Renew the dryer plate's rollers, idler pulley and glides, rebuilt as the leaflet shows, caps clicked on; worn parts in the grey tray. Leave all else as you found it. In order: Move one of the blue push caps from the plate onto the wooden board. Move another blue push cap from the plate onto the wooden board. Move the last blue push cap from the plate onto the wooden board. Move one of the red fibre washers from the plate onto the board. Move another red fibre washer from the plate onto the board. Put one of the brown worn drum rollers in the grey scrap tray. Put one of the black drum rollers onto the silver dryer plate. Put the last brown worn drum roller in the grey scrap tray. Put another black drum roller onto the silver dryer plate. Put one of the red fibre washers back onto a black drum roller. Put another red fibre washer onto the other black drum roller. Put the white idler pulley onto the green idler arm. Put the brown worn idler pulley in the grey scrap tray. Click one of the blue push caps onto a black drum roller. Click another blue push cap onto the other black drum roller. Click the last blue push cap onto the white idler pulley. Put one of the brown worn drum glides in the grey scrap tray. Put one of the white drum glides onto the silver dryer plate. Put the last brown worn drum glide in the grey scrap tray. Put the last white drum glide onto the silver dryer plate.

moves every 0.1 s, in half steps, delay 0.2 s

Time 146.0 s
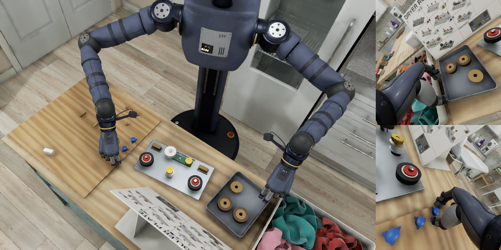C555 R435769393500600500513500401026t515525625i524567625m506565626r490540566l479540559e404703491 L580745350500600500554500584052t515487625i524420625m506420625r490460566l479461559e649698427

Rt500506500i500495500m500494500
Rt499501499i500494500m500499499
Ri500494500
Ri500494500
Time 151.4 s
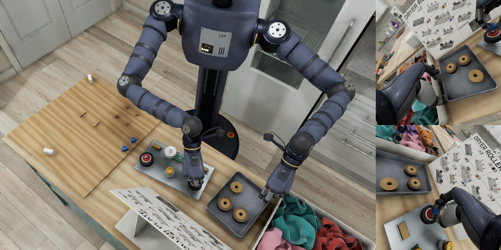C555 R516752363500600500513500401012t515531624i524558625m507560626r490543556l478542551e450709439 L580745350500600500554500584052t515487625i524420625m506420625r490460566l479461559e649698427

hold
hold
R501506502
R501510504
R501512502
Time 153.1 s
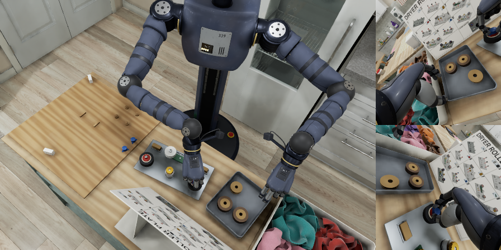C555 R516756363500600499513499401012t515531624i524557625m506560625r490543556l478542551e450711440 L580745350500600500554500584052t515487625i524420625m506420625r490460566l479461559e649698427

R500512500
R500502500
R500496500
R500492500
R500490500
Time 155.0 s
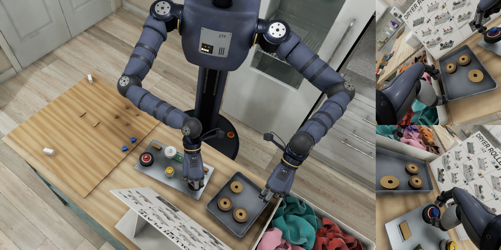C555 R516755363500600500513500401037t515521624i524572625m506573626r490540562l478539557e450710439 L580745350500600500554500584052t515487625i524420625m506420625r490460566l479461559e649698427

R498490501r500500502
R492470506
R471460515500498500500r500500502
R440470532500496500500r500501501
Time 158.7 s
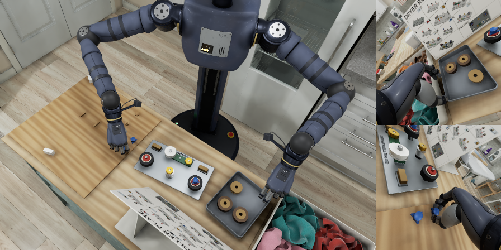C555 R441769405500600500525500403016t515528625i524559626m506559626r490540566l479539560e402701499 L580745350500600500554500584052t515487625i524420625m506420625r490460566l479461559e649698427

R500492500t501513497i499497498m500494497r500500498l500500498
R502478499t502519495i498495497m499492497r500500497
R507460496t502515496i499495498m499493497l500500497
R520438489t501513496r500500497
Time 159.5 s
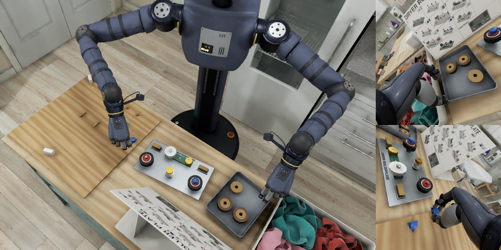C555 R448752401500600500525500403013t516530624i524558625m506558626r490540561l479540556e402698493 L579745350500600500554500584052t515487625i524420625m506420625r490460566l479461559e649698427

R582492447m499492496r500501497l500500498
R565512459l500500498
R540522475t501515495i499493497r500501498l500501498
R517520490m500492496r500501498
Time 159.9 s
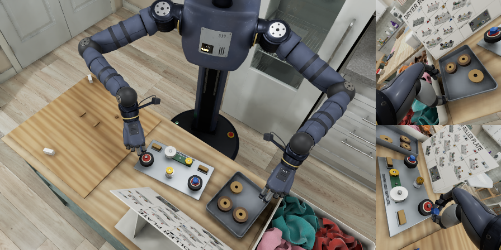C555 R465749390500600500525500403013t516530624i523558626m506558626r490541558l479540553e409703477 L580745349500600500554500584052t515487625i524420625m506420625r490460566l479461559e649698427

Rt500516495l500501499
Rm500491496r499501499l500501499
Rr499501499
R500500500i498492497
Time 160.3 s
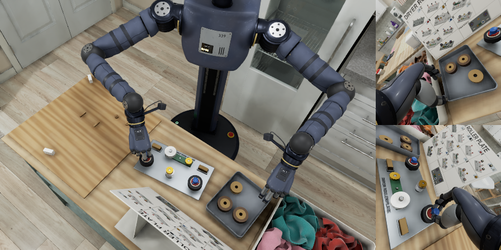C555 R467752389500600500525500403013t516530624i524558625m506558626r490542556l478542551e410704475 L579745350500600500554500584052t515487625i524420625m506420625r490460566l479461559e649698427

Rt500517495
Rr500501500
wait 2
R499506498
R499512496
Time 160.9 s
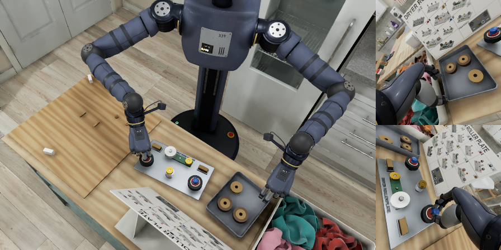C555 R467752389500600500525500403013t516530624i523558625m506558626r490543556l478542551e410704475 L580745350500600500554500584052t515487625i524420625m506420625r490460566l479461559e649698427

R499512498
R500510500
R500510500
R500508500
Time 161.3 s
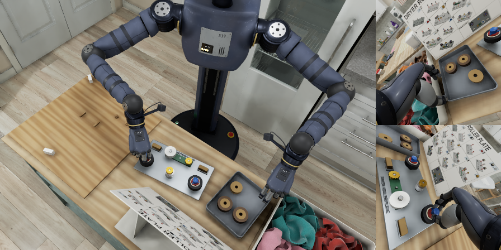C555 R466754388500600500525500403013t516530624i523558625m506558626r490543556l478542551e410705475 L580745350500600500554500584052t515487625i524420625m506420625r490460566l479461559e649698427

R500504500
hold
hold
R500506500
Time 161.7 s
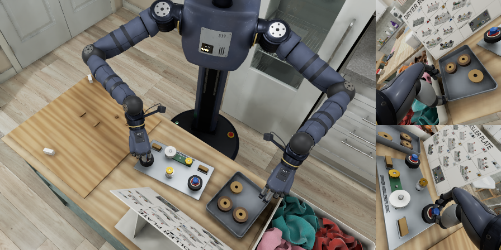C555 R466755388500600500525500403013t516530624i523558625m506558626r490543556l478542551e411706475 L580745350500600500554500584052t515487625i524420625m506420625r490460566l479461559e649698427

R500514500
R499518502
R499520502
R499522502t499517495i499493498m500490496
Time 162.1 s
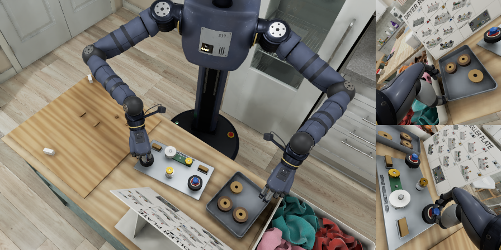C555 R467756388500600499525499403013t516530624i523557625m506558625r490543556l478542551e411706475 L580745350500600500554500584052t515487625i524420625m506420625r490460566l479461559e649698427

R498518501
R498512501
R499504502
R499496502 L499500498
R499492502
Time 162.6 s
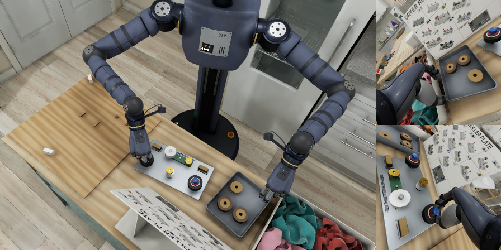C555 R466756388500600499525499403013t516530624i524557625m507558625r490543556l478542551e411706475 L580745350500600500554500584052t515487625i524420625m506420625r490460566l479461559e649698427

R499490502
hold
hold
Rt499513497i499494498m499492496
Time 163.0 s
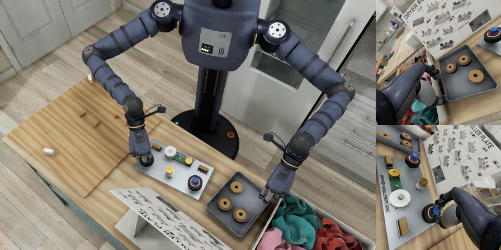C555 R466756388500600500525500403013t516530624i524558626m507558626r490543556l478542551e411706475 L579745349500600500554500584052t515487625i524420625m506420625r490460566l479461559e649698427

Rt499504499i500498499m500497499
Rt500499500i500501500m500501500
Rt500498500i500502500m500502500
Rt500497500i499503500m500503500
Rt500496500i500504500m500504500
Rt500490500i500513500m500513499r500498503l501498502
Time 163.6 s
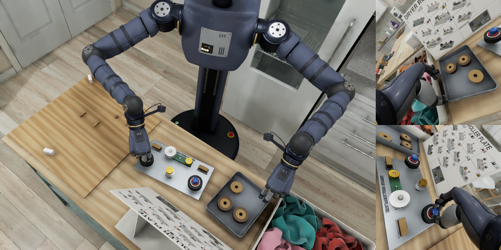C555 R466754388500600500525500403018t516528625i524560626m507561626r490543556l478542551e411706475 L580745350500600500554500584052t515487625i524420625m506420625r490460566l479461559e649698427

Rt499494500r500497504l500499503
R500502500r500498506l501498505
Rl500499503
Rm499500500r500500503l501498503
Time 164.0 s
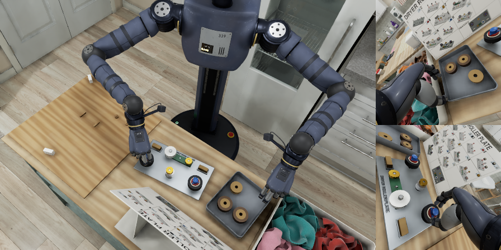C555 R466755388500600500525500403037t515520625i524572626m507573625r490540560l478540554e411706475 L579745350500600500554500584052t515487625i524420625m506420625r490460566l479461559e649698427

Rt500501500r500500502l501499503
R499496502r500500502
R495478509500496500500r500500502l500500502
R489460520500492500500r500500502
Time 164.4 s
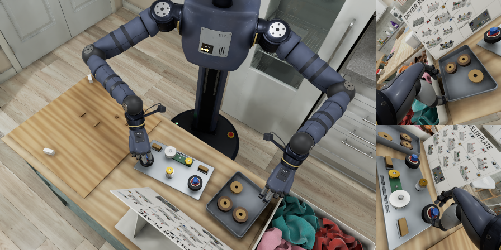C555 R466755388500600500525500403037t515521625i524573626m506573625r490540564l479539558e411706475 L580745350500600500554500584052t515487625i524420625m506420625r490460566l479461559e649698427

R474464543500486500500
R460482566501478498500r500500501
R450500580501470498500
R448514586500466500500
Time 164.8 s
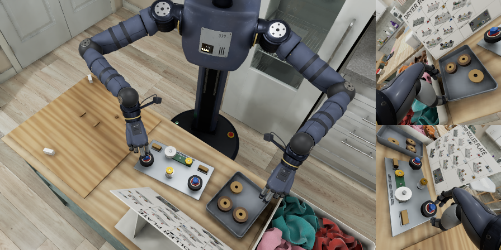C555 R461748397500600500535500406037t515521625i524573626m506573625r490540566l479539559e405701484 L580745349500600500554500584052t515487625i524420625m506420625r490460566l479461559e649698427

R454540579500470500500
R462562566502478499500
R474564543502486499500
R484552523500492500500
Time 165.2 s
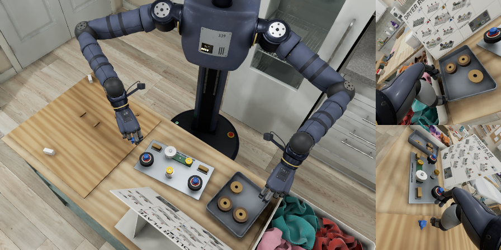C555 R452756413500600500554500416037t515521625i524573626m506573625r490540566l479539559e400696502 L580745350500600500554500584052t515487625i524420625m506420625r490460566l479461559e649698427

R493532511
R497514503
hold
hold
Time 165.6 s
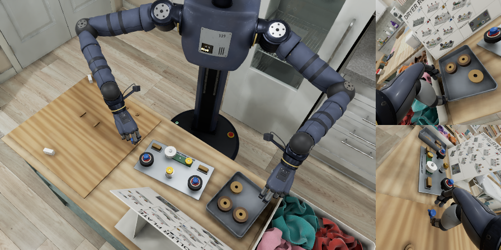C555 R449763416500600500557500418037t515521625i524573626m506573625r490540566l479539559e400697505 L579745350500600500554500584052t515487625i524420625m506420625r490460566l479461559e649698427

hold
R500510500t500506500i500494500m500495500e499496496
R500522500
R500524500i500493500m500495500
R500518500t500505500i500493500m500495500
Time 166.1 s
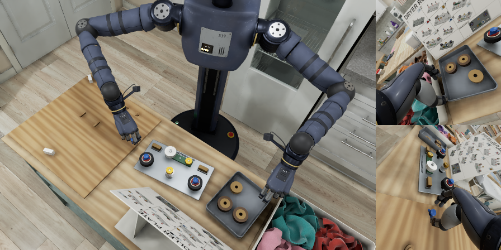C555 R449765416500600500557500418032t515524625i524570626m506571625r490540566l479539559e400696504 L580745350500600500554500584052t515487625i524420625m506420625r490460566l479461559e649698427

R500512500t500505500i500493500m500495500
R500508500t500505500i500493500m500495500
Rt500505500i500493500m500495500
Rt500501500m500495500
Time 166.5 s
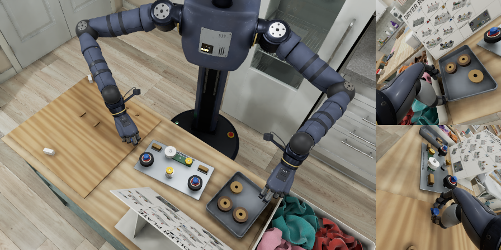C555 R449768416500600500557500418018t515530625i524562626m506564625r490540566l479539559e401698503 L579745350500600500554500584052t515487625i524420625m506420625r490460566l479461559e649698427

Rt500505499i499497499m500498499
Rt501512496i498495497m500496497r500500498l500501499
R499498502t502519493i498493496m500494496r500500497l501500497
R500492500t502519494i498492497m500492497l501501497
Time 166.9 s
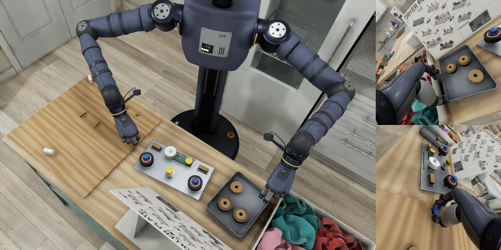C555 R449768416500600500557500418015t515530625i524559626m506562626r490540566l479539559e401698503 L580745350500600500554500584052t515487625i524420625m506420625r490460566l479461559e649698427

R502478499i498490497m500491496r500500497
R507464498t501516495r500500497l501501498
R516446494m499490496l500500498
R528430489r500500497l500500498
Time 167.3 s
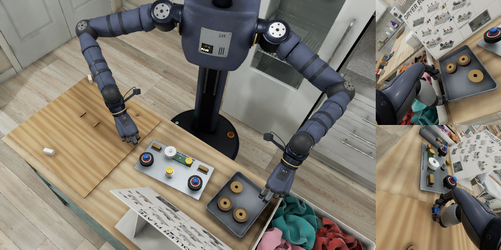C555 R450765416500600500557500418013t516533624i524559626m506563625r490540562l479540556e400696504 L579745350500600500554500584052t515487625i524420625m506420625r490460566l479461559e649698427

R543428478
R559438472i499491497r500501497l500501498
R575460466
R587482461
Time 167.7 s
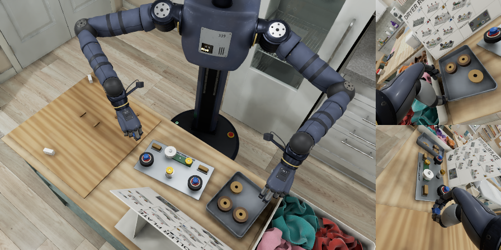C555 R457752413500600500557500418013t516532624i523559626m506562625r490540559l479540554e401696498 L579745350500600500554500584052t515487625i524420625m506420625r490460566l479461559e649698427

R592494458t501517494r500501498l500501498e532526411
R592500458e538524411
R589504462
R582508466r499502499
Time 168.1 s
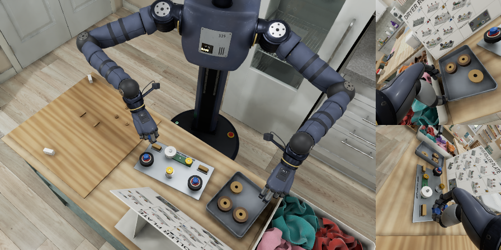C555 R475748404500600500557500418012t516533624i524558626m505562625r490541557l478541551e407701480 L579745350500600500554500584052t515487625i524420625m506420625r490460566l479461559e649698427

R556520476
R530530487
R512524495t500514496i498493498m500492497
R502510499t500511496i499495498m500494497
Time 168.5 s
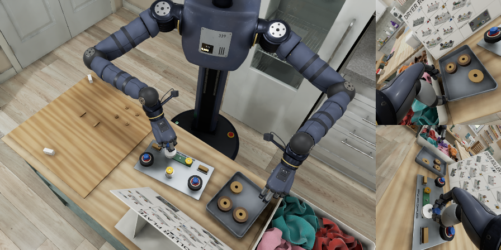C555 R490751398500600500557500418012t516533624i524558626m505562625r490543556l478542551e415707469 L580745349500600500554500584052t515487625i524420625m506420625r490460566l479461559e649698427

hold
Ri499494498
Rt500512497
hold
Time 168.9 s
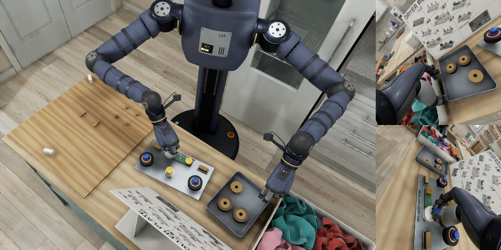C555 R491753397500600500557500418013t515532624i524558625m506562625r490543556l478542551e415708469 L579745350500600500554500584052t515487625i524420625m506420625r490460566l479461559e649698427

hold
R501506504
R502512507
R503512505
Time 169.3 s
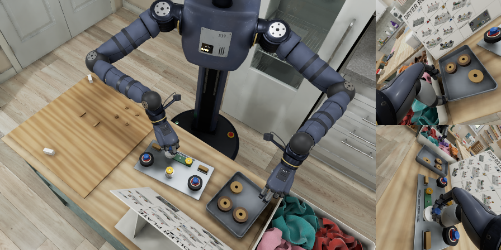C555 R491753397500600500557500418013t515532624i524558626m506562625r490543556l478542551e415708469 L580745350500600500554500584052t515487625i524420625m506420625r490460566l479461559e649698427

R501510502
R500508500t501513496m500493497
R498508499m500492497
R500508500t501515495i498493497
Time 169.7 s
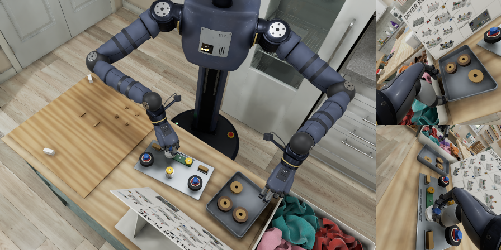C555 R491756398500600500557500418013t515532624i524558626m506562625r490543556l478542551e415709469 L580745350500600500554500584052t515487625i524420625m506420625r490460566l479461559e649698427

Rt501516495i498492497m500491497
hold
Rm500491496
R499500502t502516495
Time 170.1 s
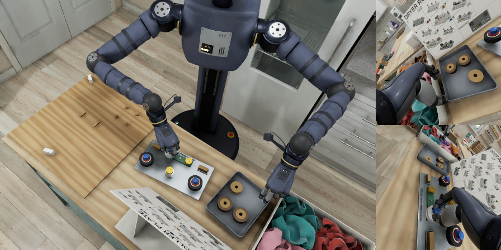C555 R491757398500600500557500418012t515533624i524558625m506562625r490543556l478542551e415709469 L580745350500600500554500584052t515487625i524420625m506420625r490460566l479461559e649698427

R500506500
R500512500
R499516502
R498520501
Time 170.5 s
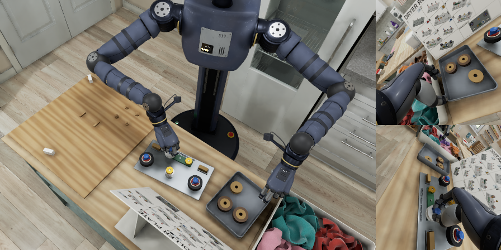C555 R491757398500600500557500418012t515532624i524557625m506562625r490543556l478542551e415710469 L580745350500600500554500584052t515487625i524420625m506420625r490460566l479461559e649698427

R498520501
R498516501
R498508501
R498500501
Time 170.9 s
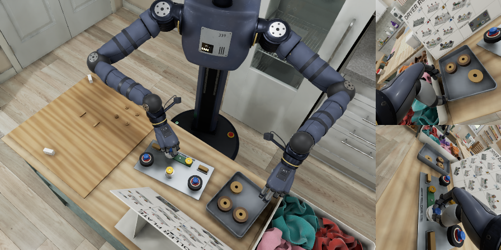C555 R491758398500600499557499418012t515532624i524557625m506562624r490543556l478542551e415710470 L580745350500600500554500584052t515487625i524420625m506420625r490460566l479461559e649698427

R499494502502500501500
R499488502
hold
hold
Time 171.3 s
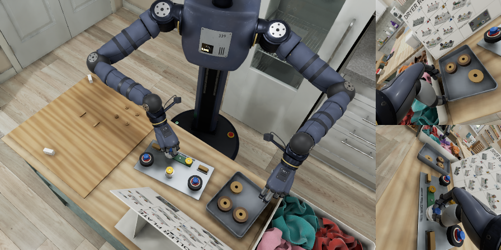C555 R491757398500600500557500418012t515533624i524558625m506562625r490543556l478542551e415710469 L580745349500600500554500584052t515487625i524420625m506420625r490460566l479461559e649698427

R500492500
hold
Rt501512496i499494498m500493497 Lt500496500i499504500m500504500
Rt500504499i500498499m500498499 Lt500489500i499511500m500511500
